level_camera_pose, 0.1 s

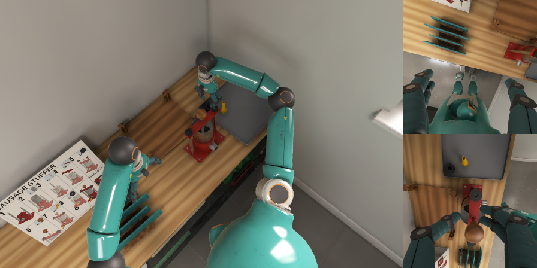R -26 955 665, 0 100 1, 80 0 -60, 35, tips 0 -26 144, 12 26 146, -12 26 146. L -233 850 282, 0 100 0, 54 0 84, 126, tips 0 75 145, 12 -74 147, -12 -74 147. Base. Camera 2076, -5 88 46, 100 6 0
R494739416500600501580500440035t500500500i500500500m500500500 L442712321500600500554500584126t500500500i500500500m500500500 B500500500

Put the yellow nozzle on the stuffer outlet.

R499744426500600501554500416003t500523492i500482495m500482495
